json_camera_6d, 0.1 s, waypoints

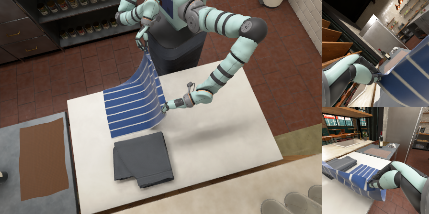R -78 -304 964, 30 81 50, -92 39 -8, 0, tips 13 38 105, 18 43 106, 4 43 106. L 15 16 863, -50 42 76, 80 -11 59, 0, tips 12 -38 104, 19 -42 105, 3 -38 105. Base. Camera 1943, -4 -28 -96
{"right": {"position": [-0.078, -0.304, 0.964], "rotation": [0.262, 0.431, -0.863, -0.916, 0.392, -0.082], "gripper": 0.000, "thumb": [0.013, 0.038, 0.105], "index": [0.018, 0.043, 0.106], "middle": [0.004, 0.043, 0.106]}, "left": {"position": [0.015, 0.016, 0.863], "rotation": [-0.327, -0.903, 0.278, 0.799, -0.108, 0.591], "gripper": 0.000, "thumb": [0.012, -0.038, 0.104], "index": [0.019, -0.042, 0.105], "middle": [0.003, -0.038, 0.105]}, "base": [0.000, 0.000, 0.000]}

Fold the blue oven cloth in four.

{"right": {"position": [-0.096, -0.298, 0.968], "rotation": [0.261, 0.424, -0.867, -0.915, 0.395, -0.083], "gripper": 0.000, "thumb": [0.017, 0.072, 0.085], "index": [0.015, 0.018, 0.092], "middle": [0.004, 0.030, 0.098]}, "left": {"position": [-0.002, 0.021, 0.867], "rotation": [-0.330, -0.903, 0.276, 0.795, -0.109, 0.596], "gripper": 0.000, "thumb": [0.017, -0.069, 0.085], "index": [0.015, -0.018, 0.092], "middle": [0.004, -0.028, 0.098]}, "base": [0.000, 0.001, -0.001]}
